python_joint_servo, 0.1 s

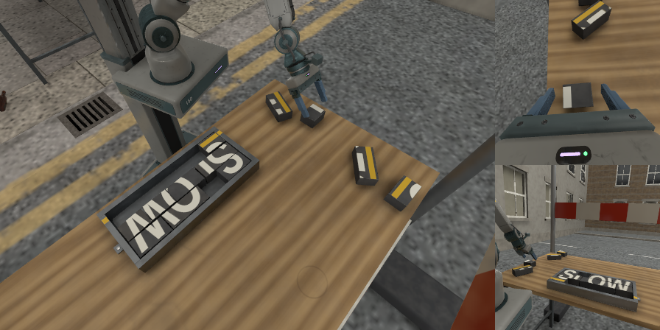R joints -49 38 -39 124 2 -8 37, 587 76 71, 60 -17 -78, -28 -96 0, 90. Torso joints 543. Base. Camera 715 -597 698, -28 48 -83, 88 48 -2
arm.servo_j([-0.854, 0.666, -0.685, 2.168, 0.032, -0.131, 0.646])
arm.gripper.move(0.090)
torso.move(0.543)
base.move(0.000, 0.000, 0.000)

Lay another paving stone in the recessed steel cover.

arm.servo_j([-0.841, 0.695, -0.668, 2.165, 0.039, -0.155, 0.653])
